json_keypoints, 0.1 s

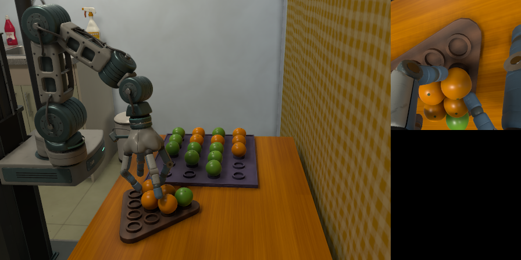R 417 -215 63, 10 -19 -98, 89 46 0, 41, tips 0 -29 157, 108 0 151, 0 31 157, -97 0 156. Base. Camera 650 -1096 580, -10 92 -37, 99 10 -3
{"arm": {"points": [405.7, -192.5, 180.8, 390.3, -229.0, 63.5, 444.0, -200.8, 63.4], "thumb": [0.0, -29.1, 157.1], "index": [108.5, 0.0, 150.6], "middle": [0.0, 30.5, 156.9], "ring": [-96.9, 0.0, 156.1]}, "base": [0.0, 0.0, 0.000]}

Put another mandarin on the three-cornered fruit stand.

{"arm": {"points": [405.6, -192.6, 176.7, 396.7, -225.6, 59.4, 437.6, -204.2, 59.4], "thumb": [0.0, -28.1, 156.1], "index": [108.1, 0.0, 150.4], "middle": [0.0, 28.5, 155.9], "ring": [-96.7, 0.0, 156.2]}}
